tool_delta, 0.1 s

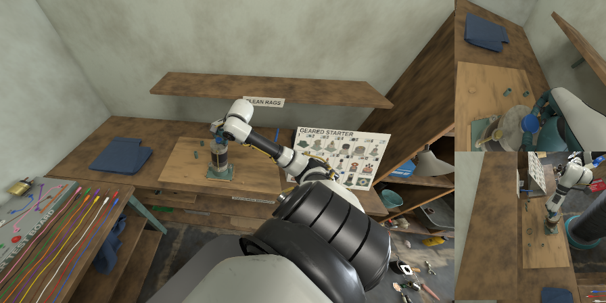R -35 477 503, 0 100 0, -65 0 76, 15, tips 17 26 107, 17 66 108, 6 45 62, -10 43 56, -22 42 51. Base. Head -43 47. Camera 728, 0 73 68, 100 0 0

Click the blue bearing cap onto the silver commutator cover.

R499501500500500500485t500504499i501494498m500500500r500500500l501500500 B500500500
